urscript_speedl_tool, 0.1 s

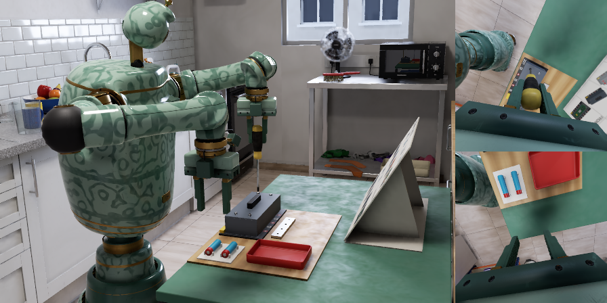R -43 391 1094, 0 100 1, 92 0 -38, 50. L 78 337 1522, 0 100 4, 99 0 -15, 29. Base. Camera 568, -1 24 97, 100 3 0

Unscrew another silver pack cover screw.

speedl(in_tool([0.000, 0.000, 0.000, 0.00, 0.00, 0.00]), a=5) # right
rq_move(139) # right
speedl(in_tool([-0.008, 0.006, 0.002, -0.11, 0.02, 2.15]), a=5) # left
rq_move(211) # left
set_base([0.000, 0.000, 0.00])
